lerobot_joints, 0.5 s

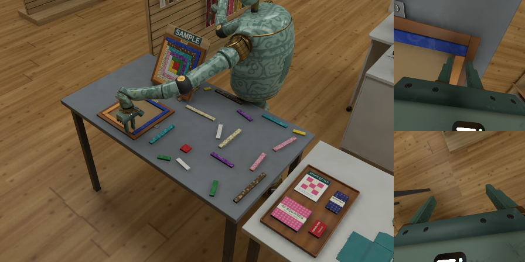R joints 60 -5 56 100 96 129 92, 492 -516 154, 33 -19 -93, -43 -90 3, 110. L joints 63 59 -58 42 105 -95 -7, 476 621 32, -1 0 -100, 26 97 0, 29. Torso joints 334. Base. Camera -450 1771 1313, 32 -67 -67, -90 -43 0
{"right_j1.pos": 60.2, "right_j2.pos": -5.3, "right_j3.pos": 55.9, "right_j4.pos": 99.6, "right_j5.pos": 96.0, "right_j6.pos": 128.8, "right_j7.pos": 91.5, "right_grip.pos": 100, "left_j1.pos": 62.7, "left_j2.pos": 58.8, "left_j3.pos": -57.8, "left_j4.pos": 41.9, "left_j5.pos": 105.5, "left_j6.pos": -94.5, "left_j7.pos": -7.2, "left_grip.pos": 27, "t1.pos": 334.3, "forward.pos": 0.0, "left.pos": 0.0, "turn_left.pos": 0.0}

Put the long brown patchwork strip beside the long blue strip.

{"right_j1.pos": 60.2, "right_j2.pos": -5.2, "right_j3.pos": 55.9, "right_j4.pos": 99.5, "right_j5.pos": 96.0, "right_j6.pos": 128.8, "right_j7.pos": 91.6, "right_grip.pos": 100, "left_j1.pos": 52.0, "left_j2.pos": 80.4, "left_j3.pos": -57.1, "left_j4.pos": 67.5, "left_j5.pos": 115.3, "left_j6.pos": -93.2, "left_j7.pos": 7.1, "left_grip.pos": 35, "t1.pos": 334.4, "forward.pos": 0.0, "left.pos": 0.2, "turn_left.pos": 0.0}
